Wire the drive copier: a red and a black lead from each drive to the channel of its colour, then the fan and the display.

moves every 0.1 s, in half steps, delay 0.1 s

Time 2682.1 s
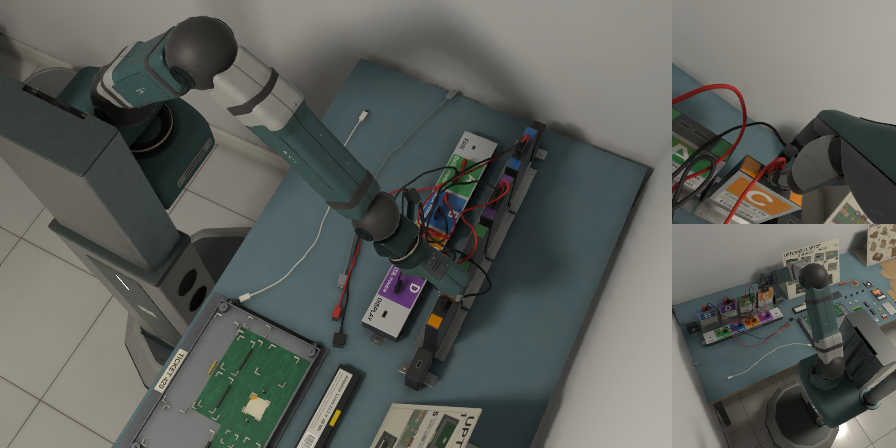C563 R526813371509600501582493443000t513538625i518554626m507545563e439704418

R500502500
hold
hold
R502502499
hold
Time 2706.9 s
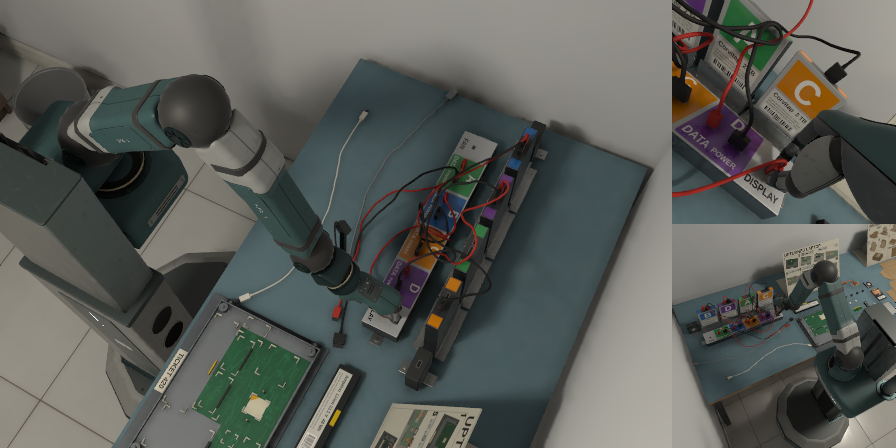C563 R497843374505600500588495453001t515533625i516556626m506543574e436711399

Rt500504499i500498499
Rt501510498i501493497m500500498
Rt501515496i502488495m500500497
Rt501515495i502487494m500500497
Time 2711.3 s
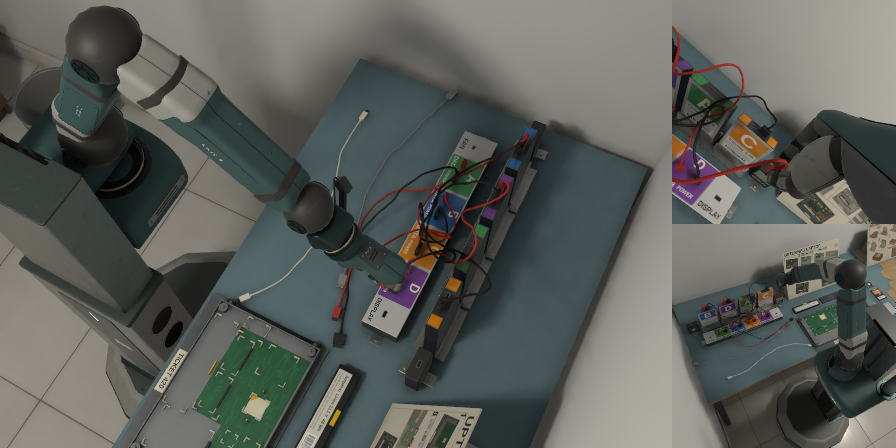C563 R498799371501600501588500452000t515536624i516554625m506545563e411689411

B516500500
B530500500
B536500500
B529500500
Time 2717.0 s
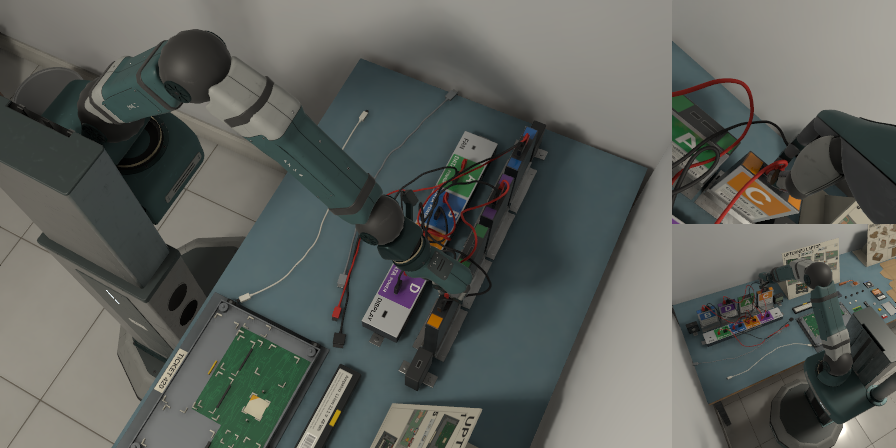C563 R526813371504600500588497452000t515536624i516554625m506545563e437705413

hold
hold
R500502500
hold
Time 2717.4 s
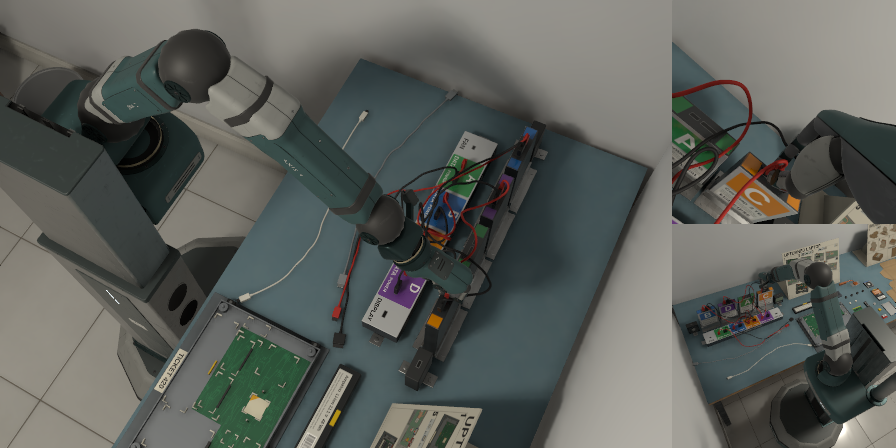C563 R526813371504600500588497452000t515536624i516554625m506545563e437705413

hold
hold
R503502500
hold
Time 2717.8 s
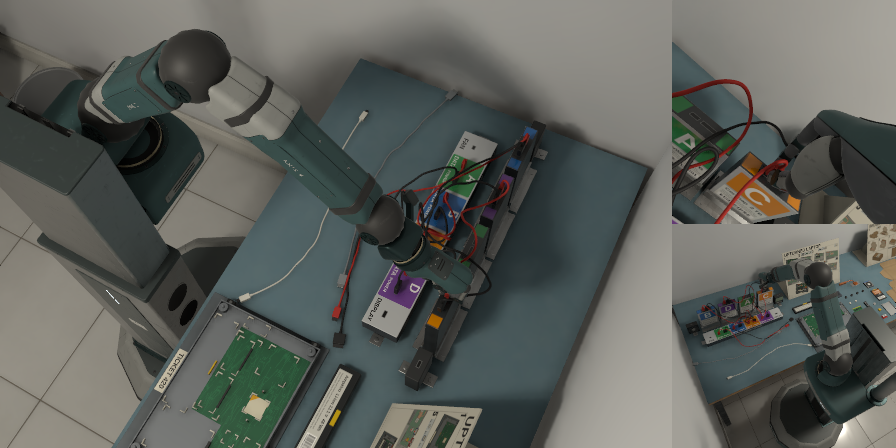C563 R526813371504600500588497452000t515536624i516554625m506545563e437705413

R500504500
R500506500
R500506500
hold
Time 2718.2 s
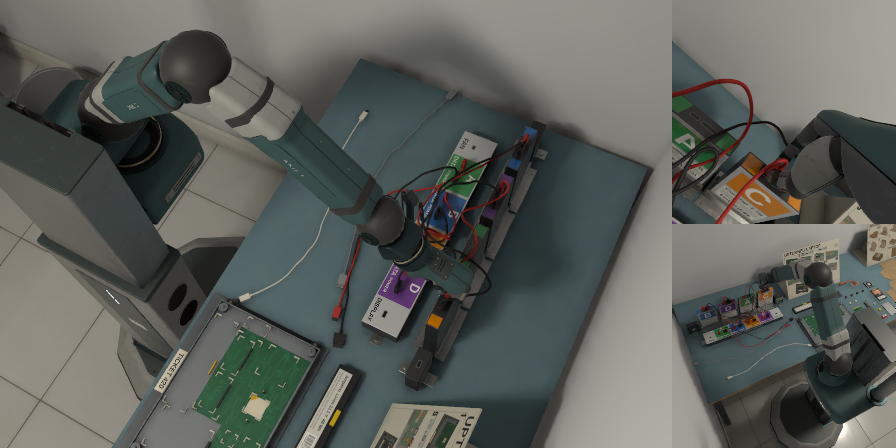C563 R526813371504600500588496452000t515536624i516554625m506545563e437705413

hold
R500500500
R500496500
R498496501
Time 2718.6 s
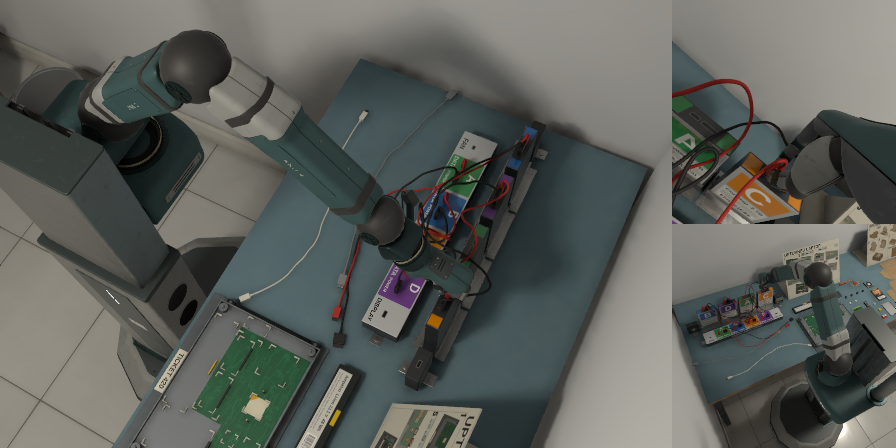C563 R526813371504600500588497452000t515536624i516554625m506545563e437705413

hold
R498500501
hold
hold
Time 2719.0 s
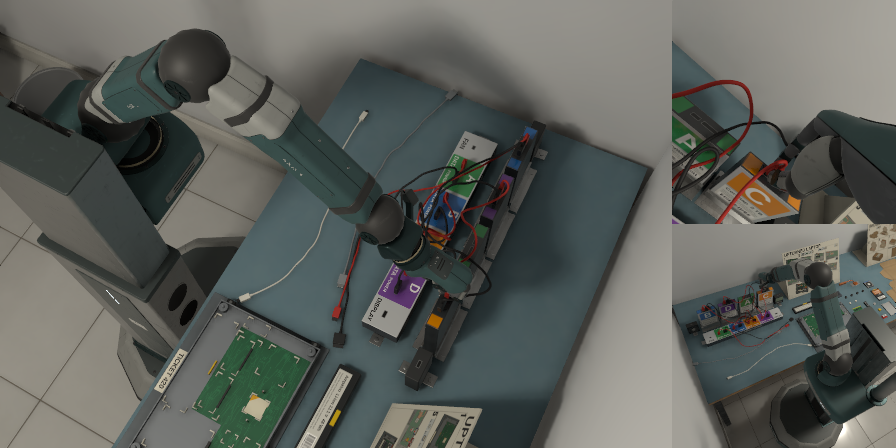C563 R526813371504600500588497452000t515536624i516554625m506545563e437704413

R498502501
R497504500
hold
R500506500
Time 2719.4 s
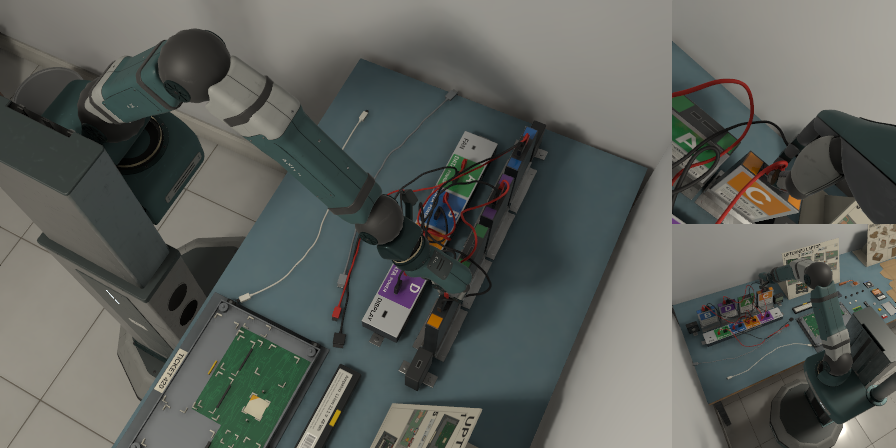C563 R525813371504600500588496452000t515536624i516554625m506545563e437704413

hold
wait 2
R500500500
R500498500
R501496502
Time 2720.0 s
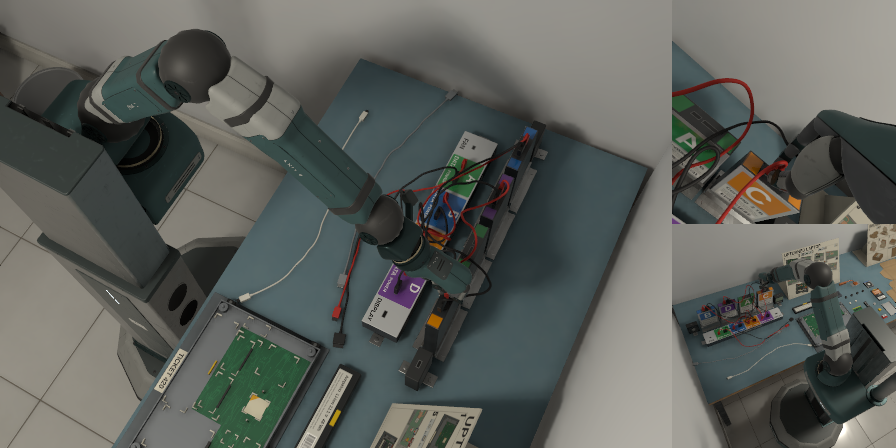C563 R525813371504600500588497452000t515536624i516554625m506545563e437705413

R501496502
Rt502514496
R500502500
hold
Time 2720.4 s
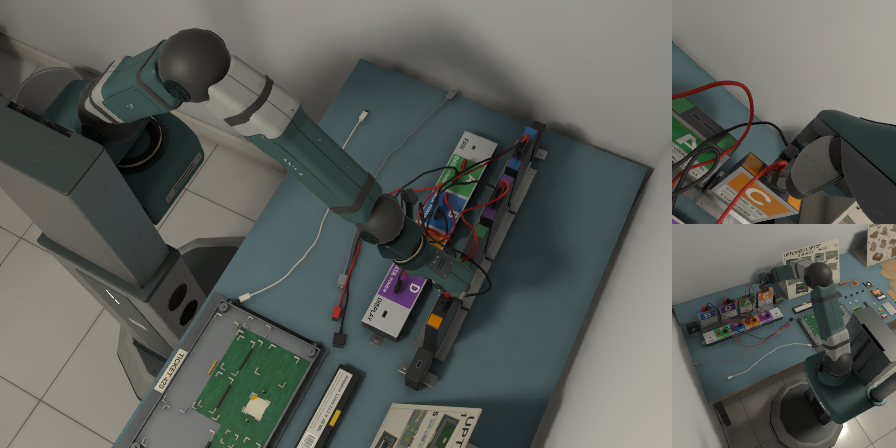C563 R526813371504600500588497452000t515536624i516554625m506545563e437704413

hold
hold
R502504499
hold
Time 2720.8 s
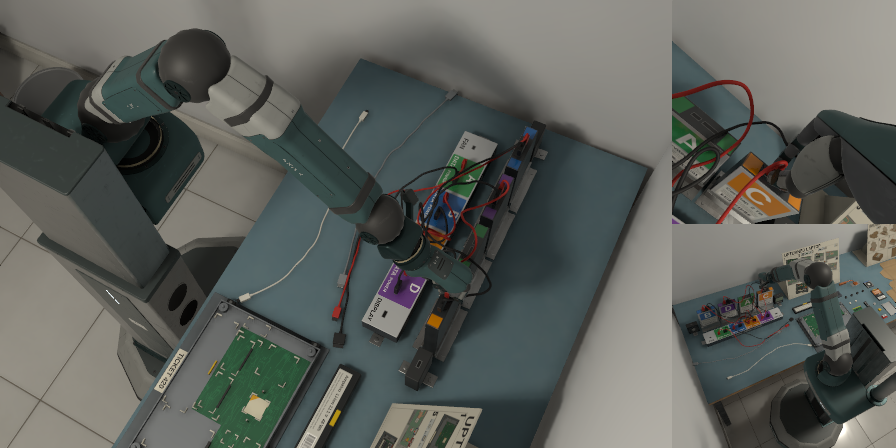C563 R526813371504600500588497452000t515536624i516554625m506545563e437705413

R500506500
hold
hold
hold
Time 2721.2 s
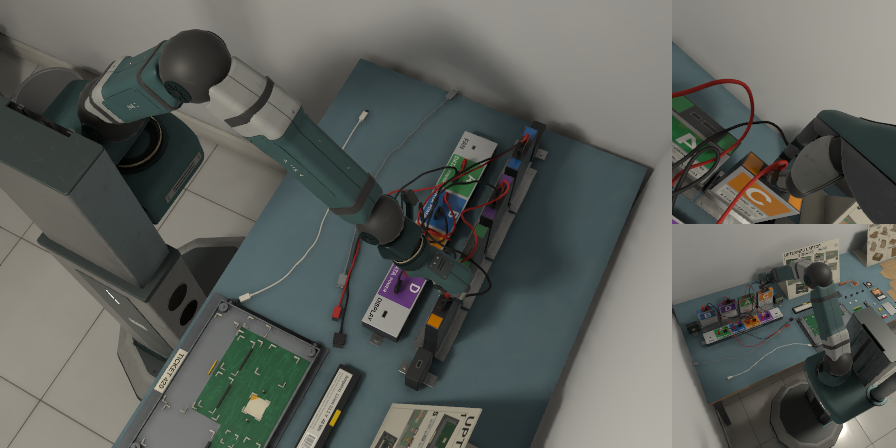C563 R526813371504600500588496452000t515536624i516554625m506545563e437705413

R500502500
R500498500
R500496500
R499496498
R499498498
R500502497
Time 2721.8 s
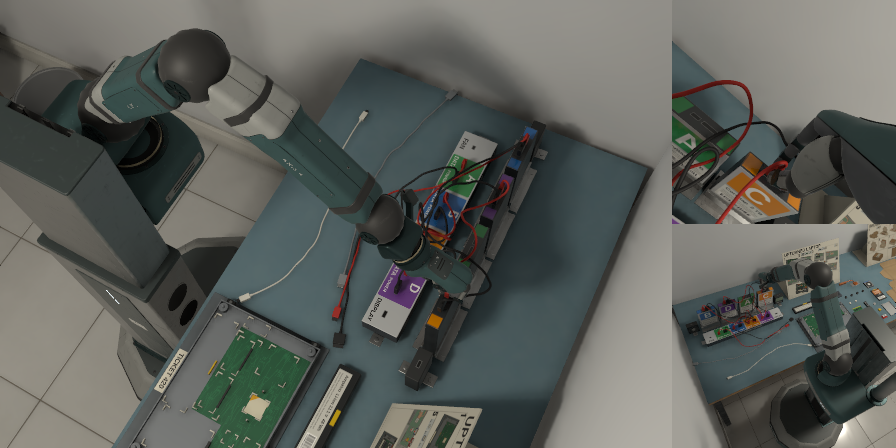C563 R525813371504600500588497452000t515536624i516554625m506545563e437704413

hold
hold
hold
R501502502
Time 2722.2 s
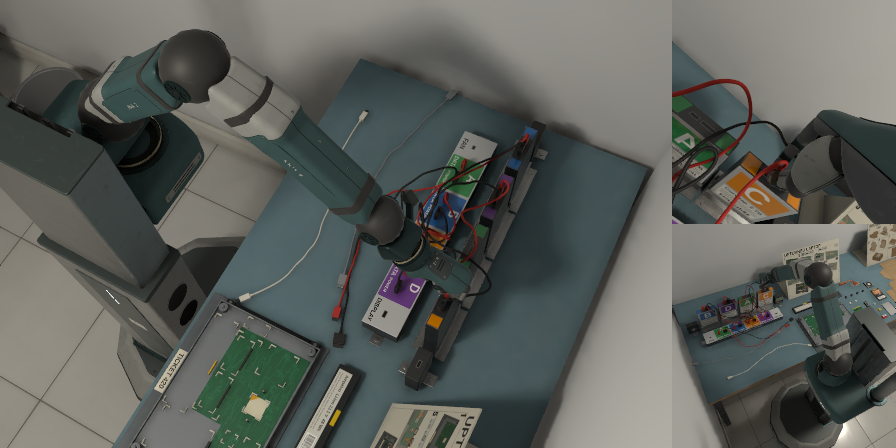C563 R526813371504600500588497452000t515536624i516554625m506545563e437705413

R500504503
R498506501
R500506500
hold
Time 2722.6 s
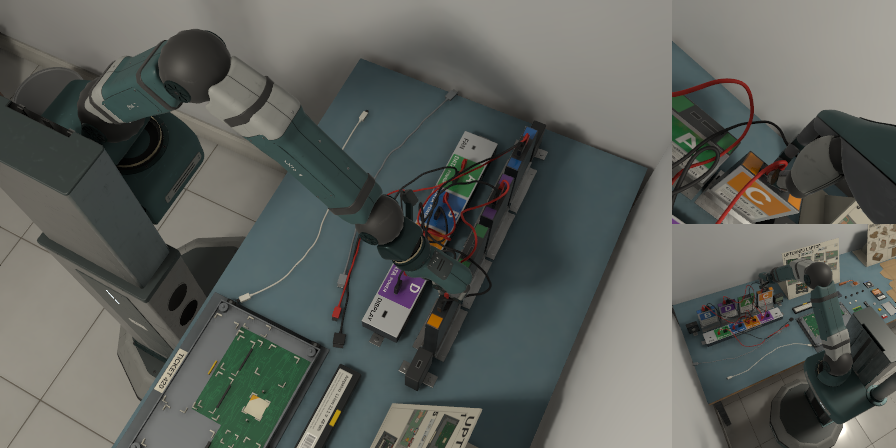C563 R525813371504600500588496452000t515536624i516554625m506545563e437705413

hold
R500502500
R500498500
R503496500
hold
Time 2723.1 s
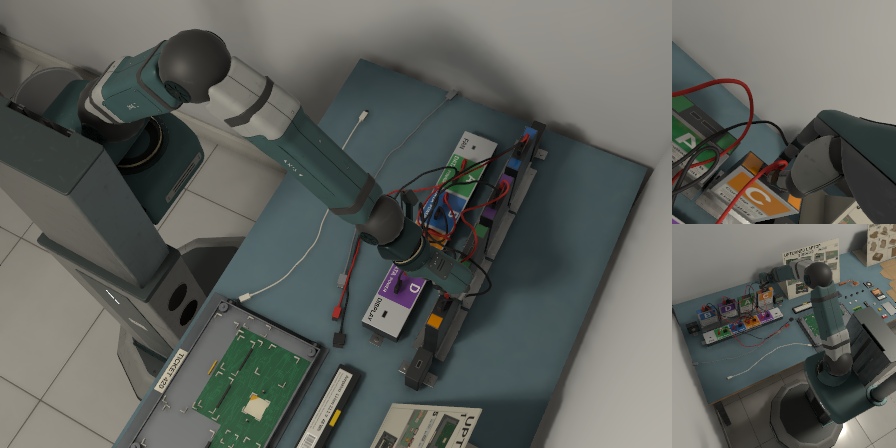C563 R526813371504600500588497452000t515536624i516554625m506545563e437705413

hold
R500502500
Rt503515495i502487495
hold
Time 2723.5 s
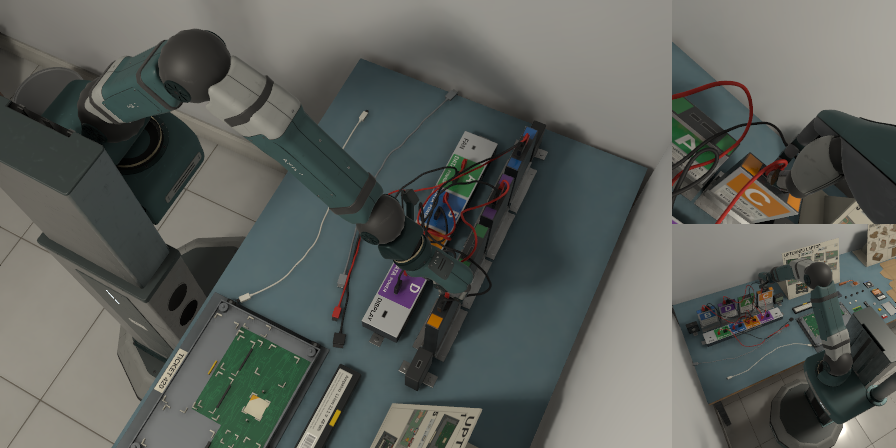C563 R526813371504600500588497452000t515536624i516554625m506545563e437705413

hold
R503502500
R503504500
R501506502
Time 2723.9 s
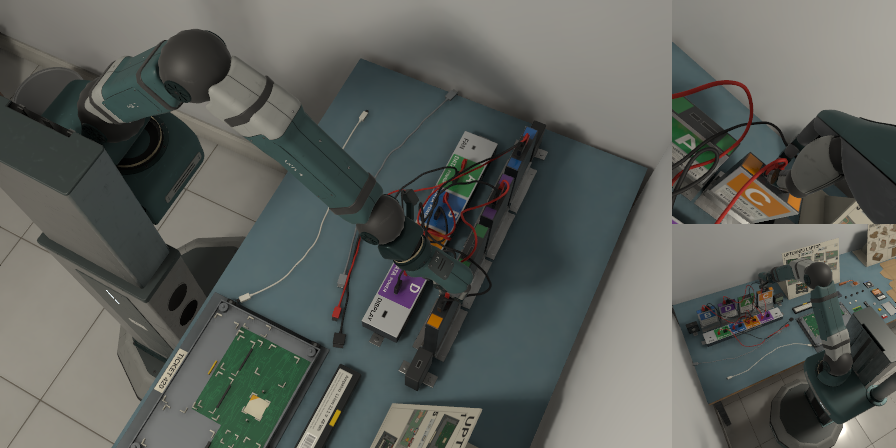C563 R526813371504600500588497452000t515537624i516554625m506545563e437705413

R500506500
R500506500
hold
hold
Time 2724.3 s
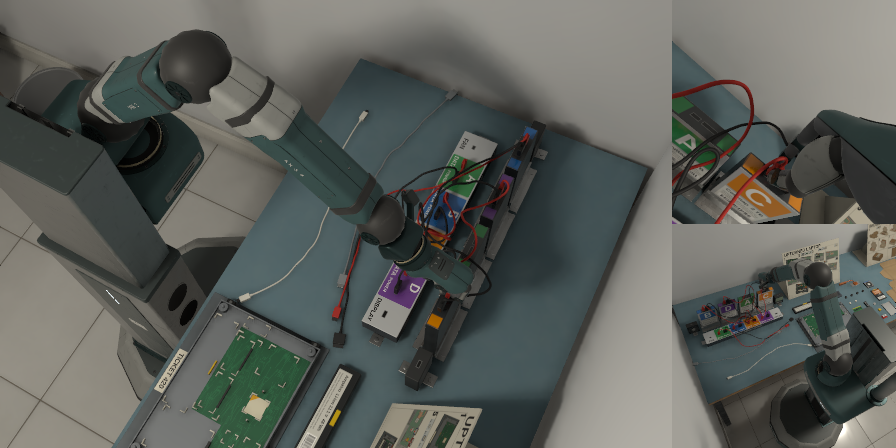C563 R526813371504600500588496452000t515537624i516554625m506545563e437705413

R500500500
R500498500
R498496501
hold
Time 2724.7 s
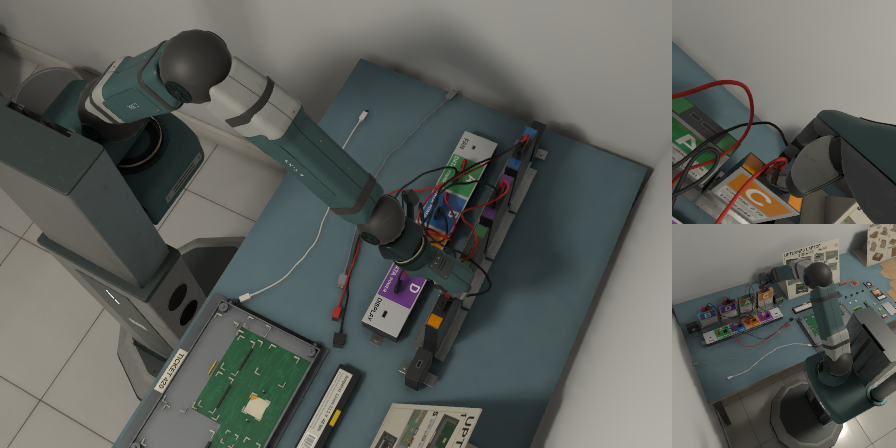C563 R526813371504600500588497452000t515537624i516554625m506545563e437705413

R498500501
hold
hold
hold
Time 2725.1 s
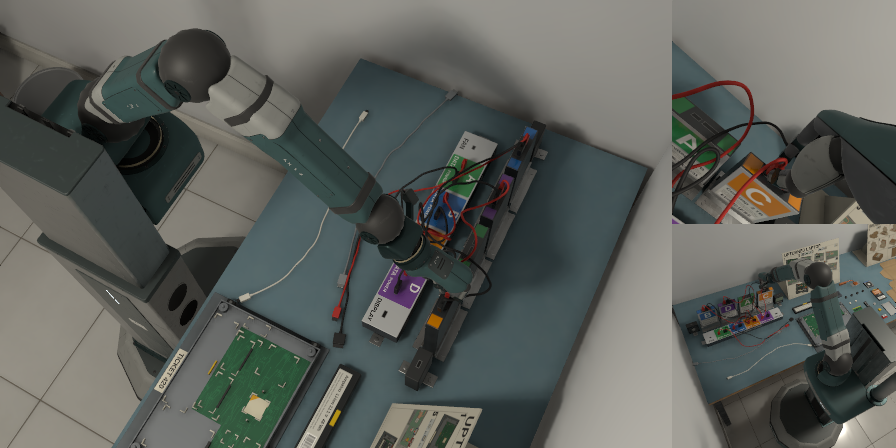C563 R526813372504600500588497452000t515537624i516555626m506545563e437704413

R497502500
R497504500
hold
R500506500
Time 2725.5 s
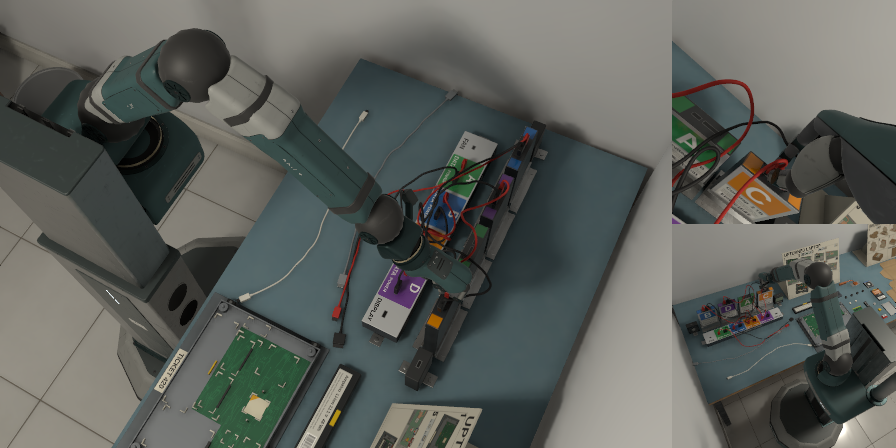C563 R525813371504600500588496452000t515537624i516555626m506545563e437704413

hold
R500506500
hold
hold
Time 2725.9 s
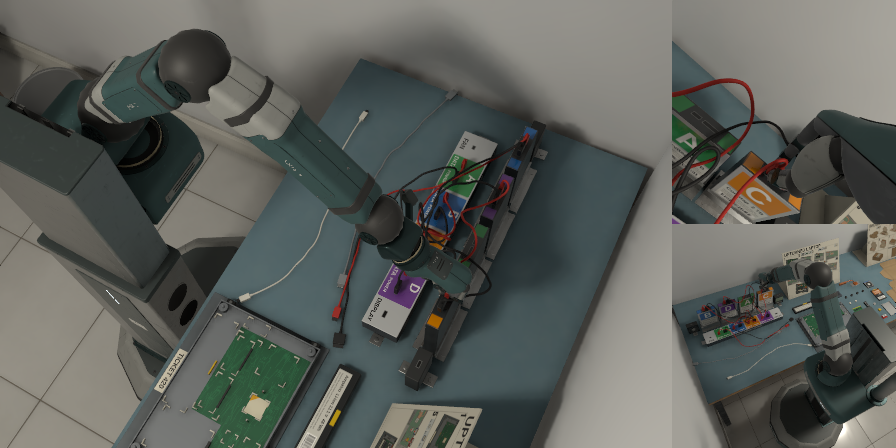C563 R525813371504600500588496452000t515537624i516555626m506545563e437705413

R500500500t502513495i503485494
R500498500
R502496499
R502496499
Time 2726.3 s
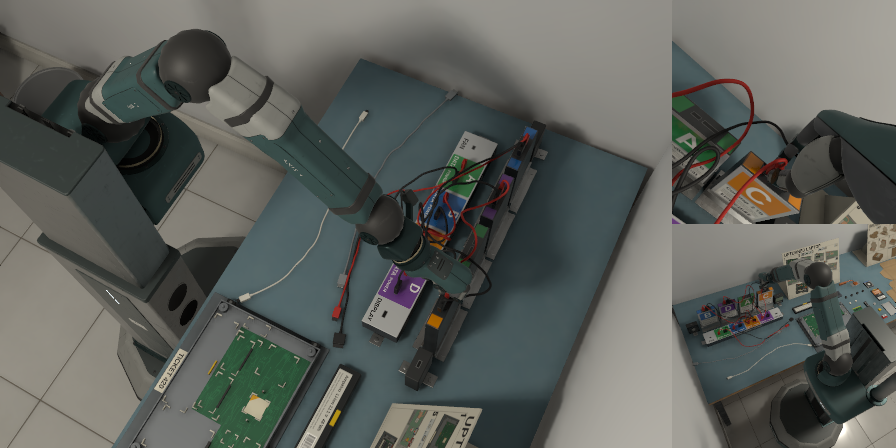C563 R526813371504600500588497452000t515537624i517554626m506545563e437705413

R502498499
R502502499
hold
hold
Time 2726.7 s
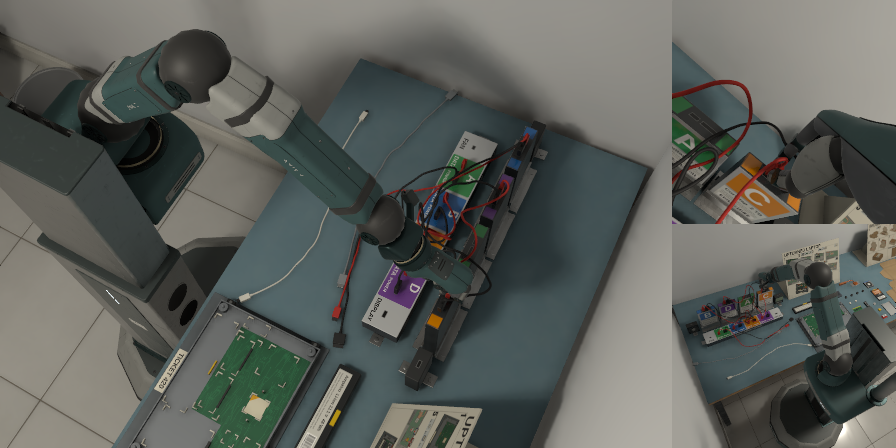C563 R526813371504600500588497452000t515537624i518554626m506545563e437705413

R498502501
R497504500
R499506498
R500506500
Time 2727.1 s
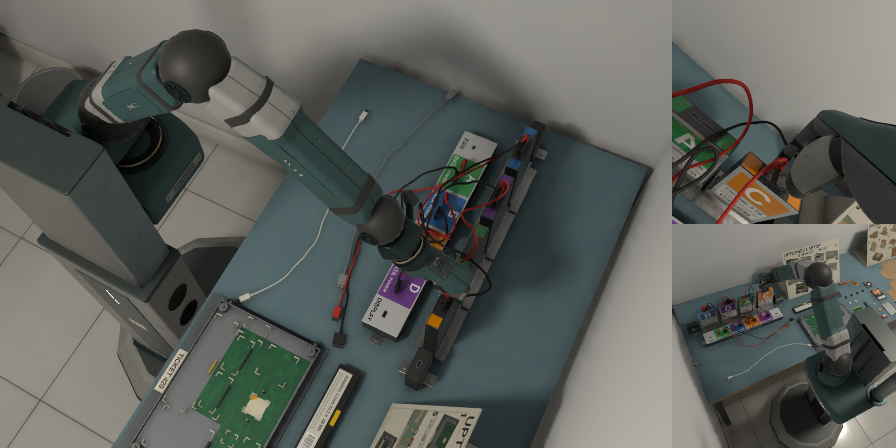C563 R526813371504600500588496452000t515537624i518554626m506545563e437705413

hold
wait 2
R500502500
R500498500
R500496500
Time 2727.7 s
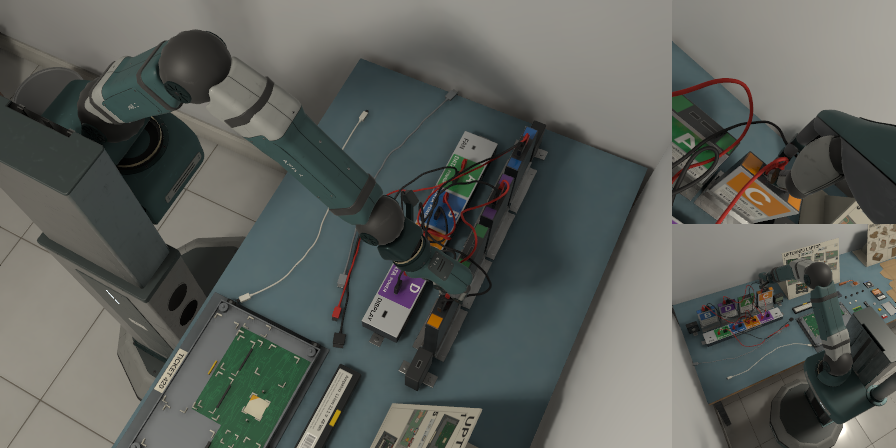C563 R526813371504600500588497452000t515537624i518554626m506545563e437705413

R498496501
R498500501
Rt503512496
hold
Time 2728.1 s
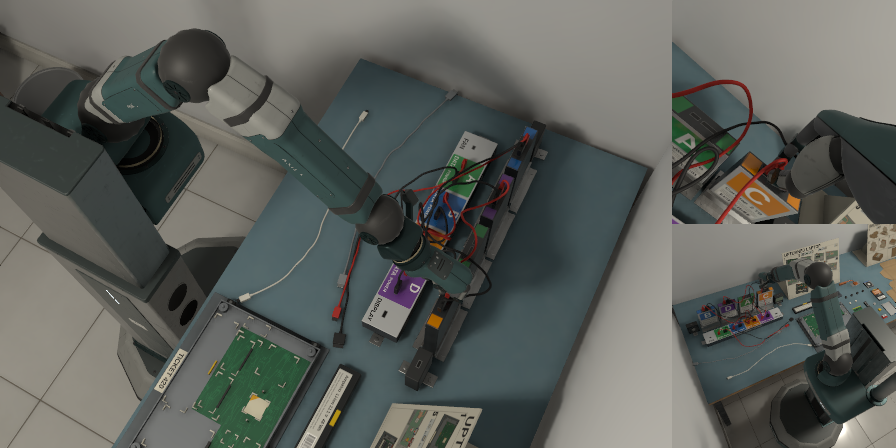C563 R526813371504600500588496452000t515537624i518554626m506545563e437704413

hold
R497502500
R497504500
R498506501
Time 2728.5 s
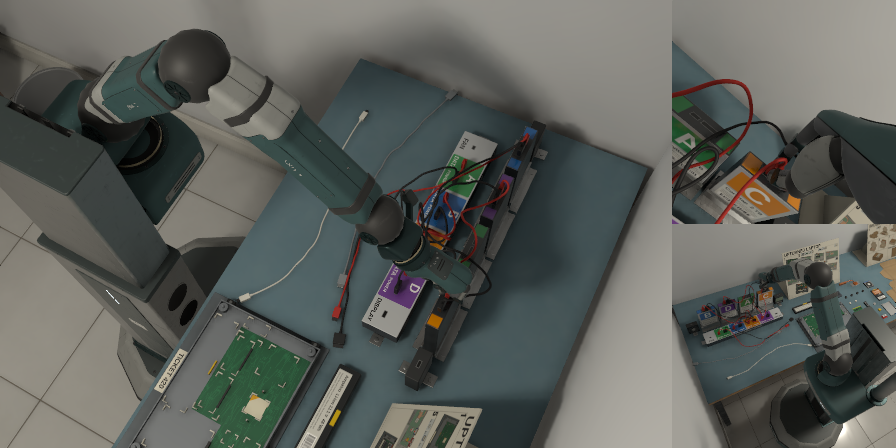C563 R525813371504600500588496452000t516537624i518554626m506545563e437704413

R498506501
R498506501
hold
R498506501501500502500
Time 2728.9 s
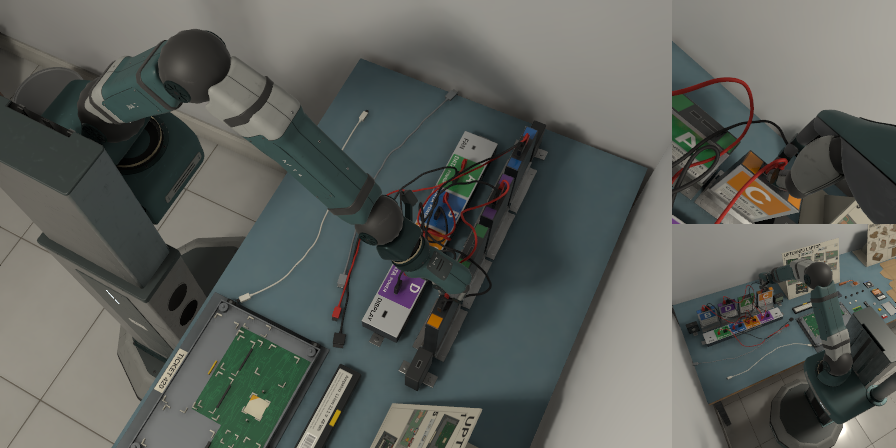C563 R525813371504600500588496452000t516537624i518554626m506545563e437705413

hold
hold
R500500500
R500496500
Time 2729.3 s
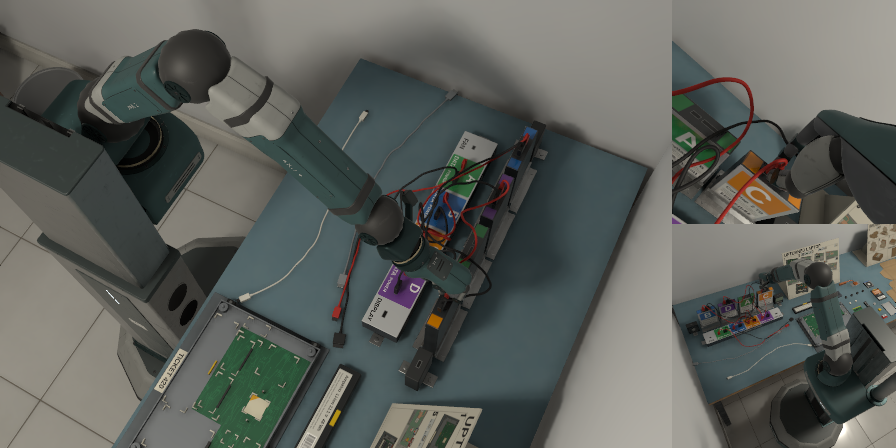C563 R525813371504600500588497452000t516537624i518554626m506545563e437705413

R501496502
hold
hold
hold
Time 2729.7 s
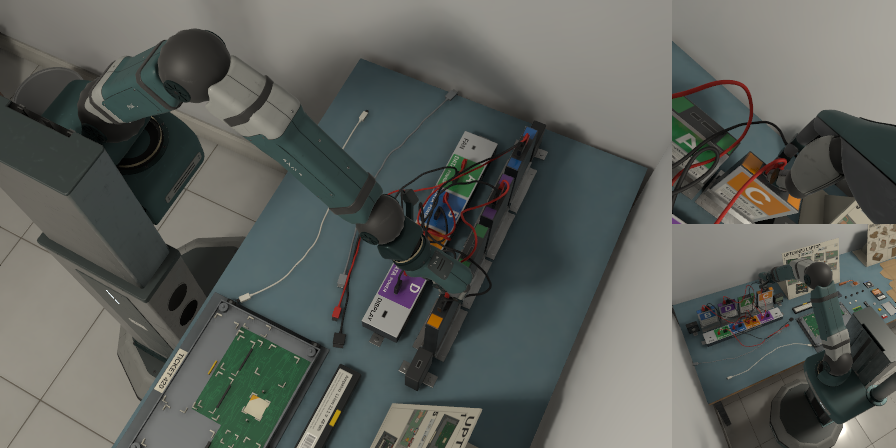C563 R525813371503600500588497452000t516537624i518554626m506545563e437704413

R500502500
hold
hold
R498502501
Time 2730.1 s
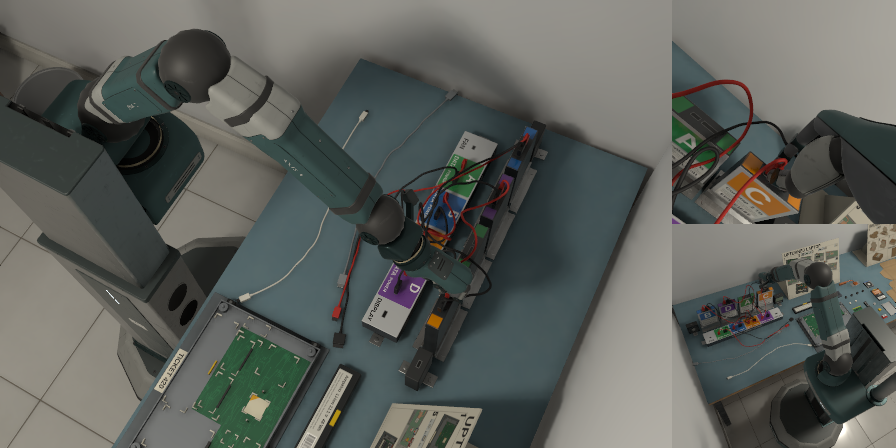C563 R526813371503600500588497452000t516537624i518554626m506545563e437705413

hold
R498504501
R498506501
R498506501
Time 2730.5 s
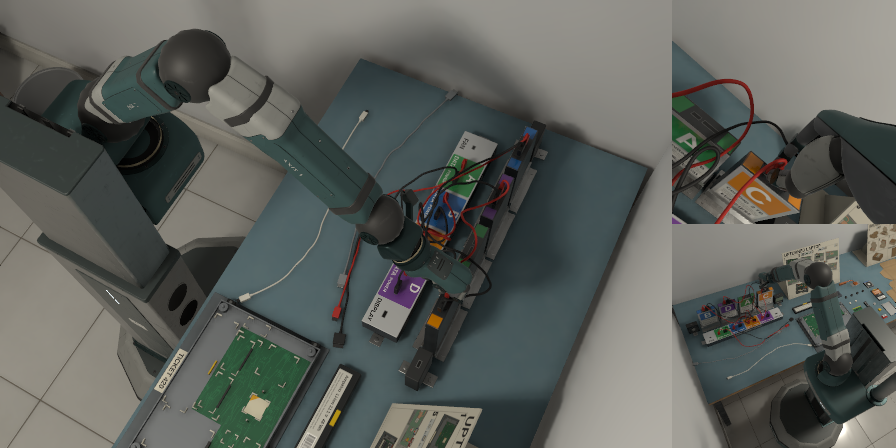C563 R525813371504600500588497452000t516537624i518554626m506545563e437705413

hold
hold
R501506502497496503500
R501506502495492504500
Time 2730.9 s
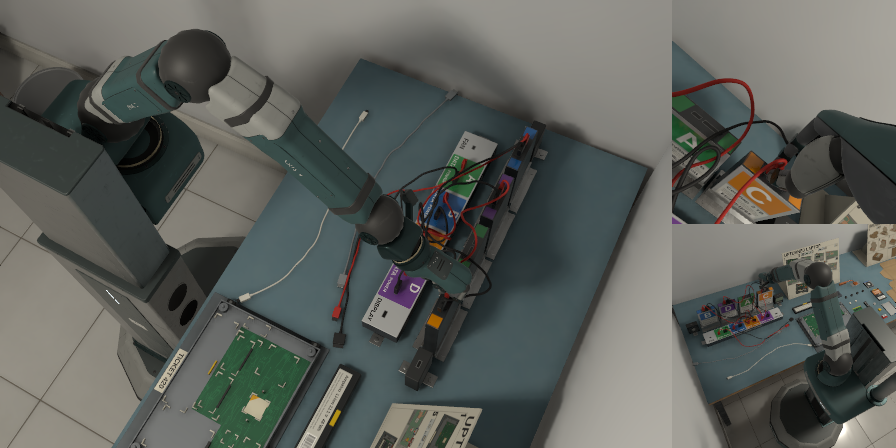C563 R525813371503600499588497453000t516537624i518554626m506545563e437705413

R500506503495492504500
R500506503
R498506501502502499500
R496506498506510498500
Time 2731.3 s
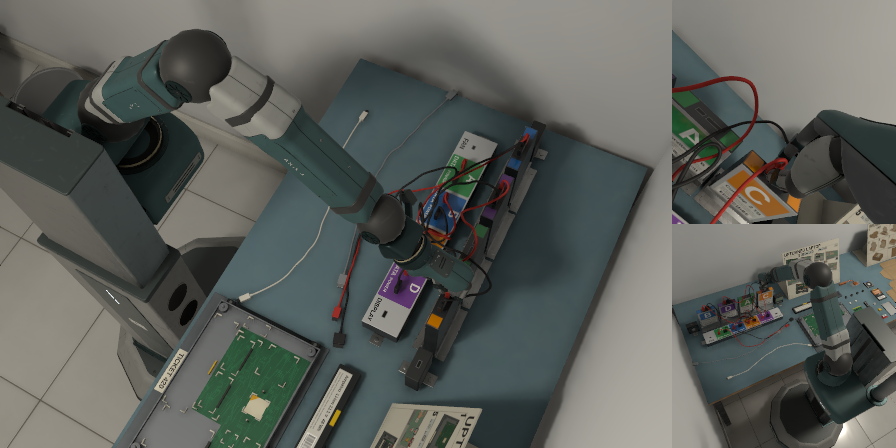C563 R526813372503600498589497455000t516537624i518554626m506545563e437705413

R495506497509514495500
R497506497507512497500
R500506500503504500500
R501506502497496503500
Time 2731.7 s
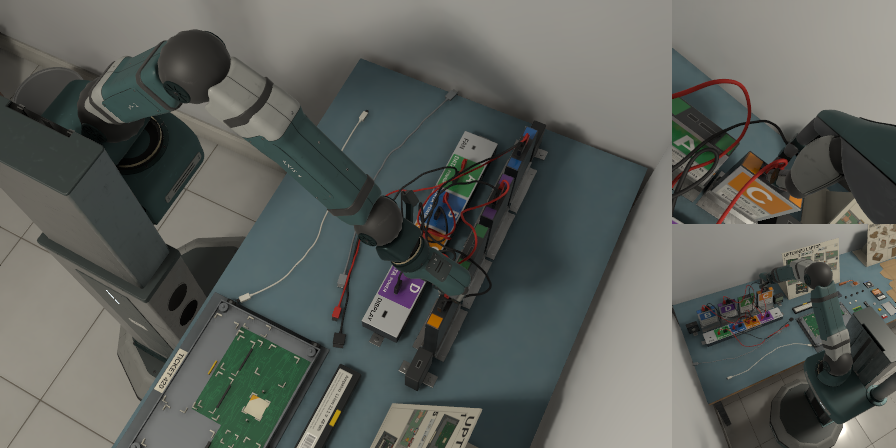C563 R525813371505600502586497449000t516537624i518554626m506545563e437705413

R500506503497494503500
R500506503497496503500
hold
hold
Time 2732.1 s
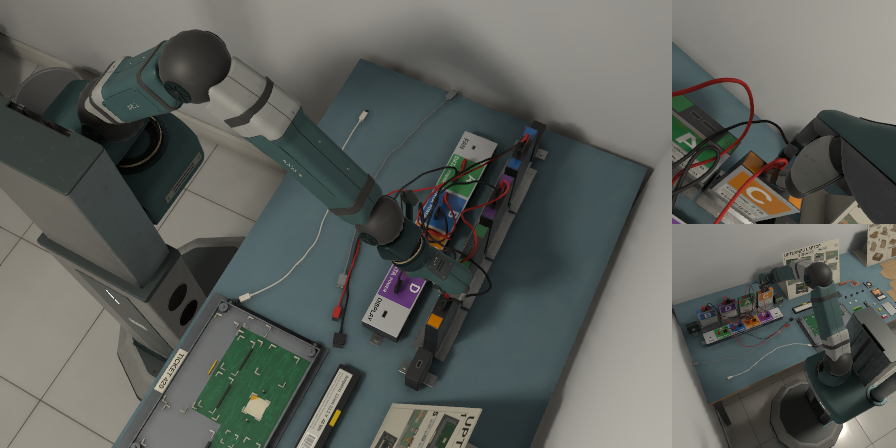C563 R525813371504600500588497452000t516537624i518554626m506545563e437705413

R500508503497496503500t503513496i502483493
R501508502495492504500t503514495i502482492
R501508504495492504500t503515495
R499510506i500482492
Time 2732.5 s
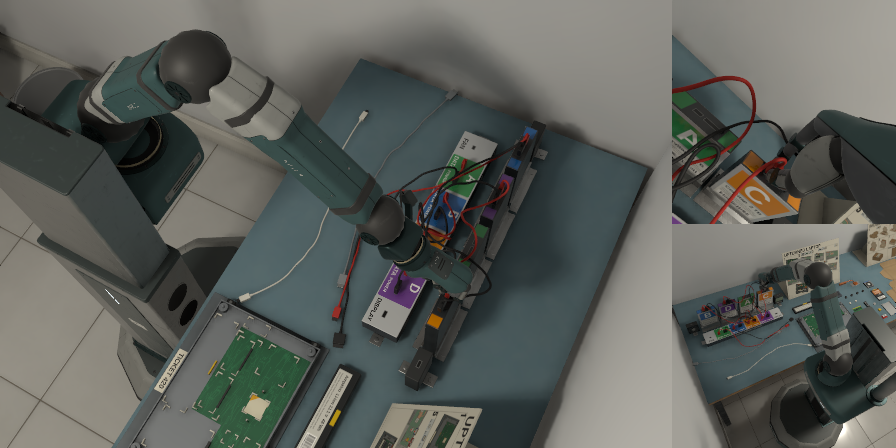C563 R526813371502600497590497456000t517537624i520554625m506545563e437705413

R498510504502502499500
R496512501506510498500
R496510498509512498500i495481491
R497510497507512497500
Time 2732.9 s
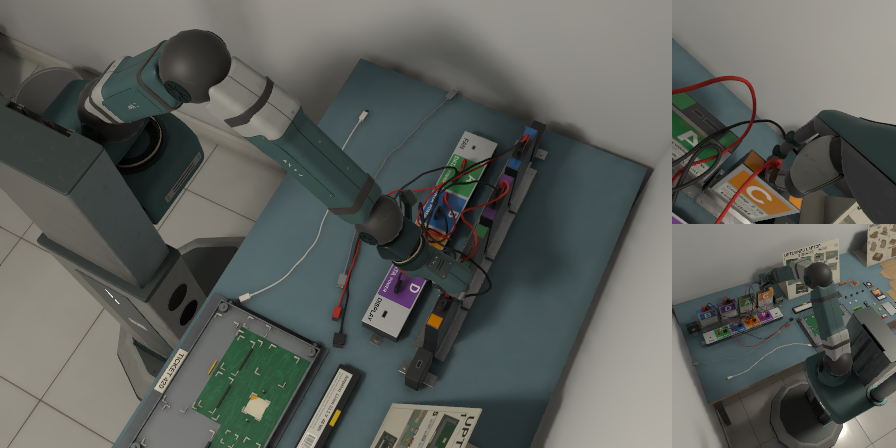C563 R525814372504600501587497451000t517536624i525552625m506545563e437705413

R502510499503504500500t499517494i494486494
R501510502497496503500
R501510502495494504500i501484493
R497510500497496503500
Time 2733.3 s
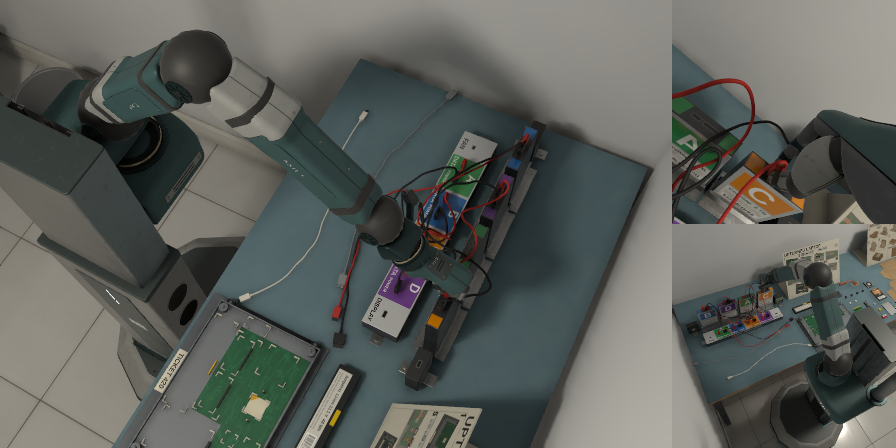C563 R526814372504600501587497451000t513536624i516553625m506545563e437705413

hold
hold
R499510498497496503500t504520493i504481492
R500512497495494504500t504523491i504478490
